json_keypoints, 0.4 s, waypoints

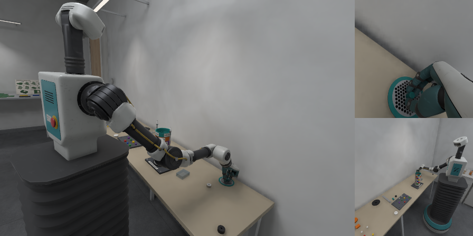R 608 -428 19, 0 0 -100, 97 -26 0, 8, tips 15 33 124, 24 57 126, 6 56 126, -10 40 66, -21 39 60. Base. Camera -291 -703 609, 77 58 -26, 61 -79 7
{"arm": {"points": [607.3, -427.5, 139.1, 593.8, -424.0, 19.1, 621.2, -431.4, 19.1], "thumb": [15.1, 33.2, 124.5], "index": [23.8, 56.7, 125.9], "middle": [6.3, 56.5, 125.7], "ring": [-9.8, 40.1, 66.0], "little": [-21.4, 38.9, 59.6]}, "base": [0.0, 0.0, 0.000]}

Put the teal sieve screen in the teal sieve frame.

{"arm": {"points": [607.3, -427.5, 138.9, 597.8, -425.2, 18.9, 617.1, -430.4, 19.0], "thumb": [15.9, 44.4, 120.8], "index": [23.1, 50.8, 124.1], "middle": [6.3, 51.2, 122.9], "ring": [-9.8, 40.2, 63.0], "little": [-20.4, 38.9, 56.6]}, "base": [-0.1, 0.2, 0.000]}
